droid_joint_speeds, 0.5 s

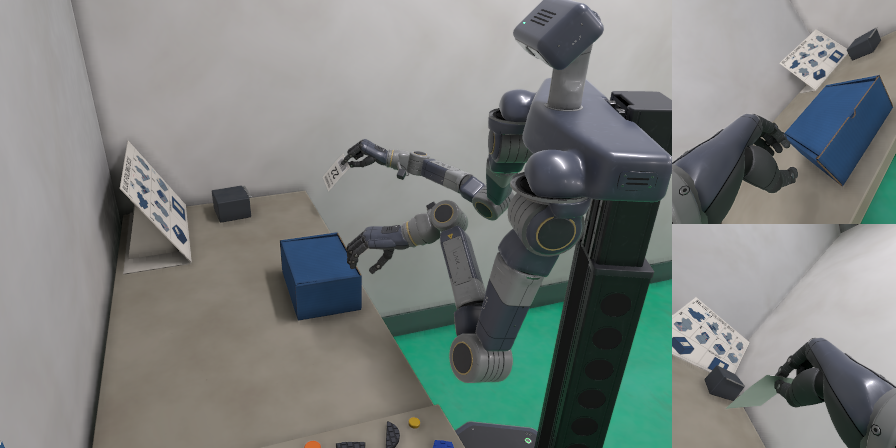R joints 84 40 -46 62 128 -44 -100, 544 -583 173, 88 -4 -48, 48 5 87, 0, tips 16 42 123, 21 51 125, 6 45 62, -10 43 56, -22 42 51. L joints 10 18 -72 119 -34 -90 51, 417 -14 137, 41 -1 -91, -91 6 -41, 31, tips 15 -24 125, 21 -69 125, 4 -70 125, -12 -70 122, -28 -73 109. Torso joints 587. Base. Camera 294 1091 816, 15 -88 -46, -99 -16 -2

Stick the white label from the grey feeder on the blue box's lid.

[0.00, 0.00, 0.00, 0.00, 0.00, 0.00, 0.01, 1.00, 0.003, 0.000, 0.002, 0.000, 0.000, 0.000, 0.000, 0.000, 0.000, 0.000, 0.000, 0.000, 0.000, 0.000, 0.000, -0.01, 0.00, 0.00, 0.00, 0.00, 0.00, 0.00, 0.68, 0.000, 0.000, 0.000, 0.000, 0.000, 0.000, 0.000, 0.000, 0.000, 0.000, 0.000, 0.000, 0.000, 0.000, 0.000, 0.000, 0.000, 0.000, 0.000]
